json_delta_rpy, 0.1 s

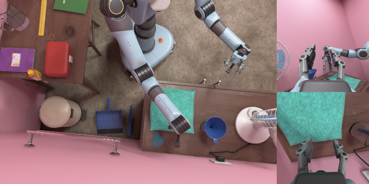R 652 -320 880, 11 8 -99, 71 69 14, 64. L 584 38 1053, 9 -79 61, -94 -26 -20, 48. Camera 497 -477 2055, -11 9 -99, 64 77 0

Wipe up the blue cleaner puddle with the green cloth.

{"right": {"position": {"x": -3.6, "y": -2.9, "z": -10.4}, "rotation": {"roll": -0.8, "pitch": 1.5, "yaw": 0.4}}}
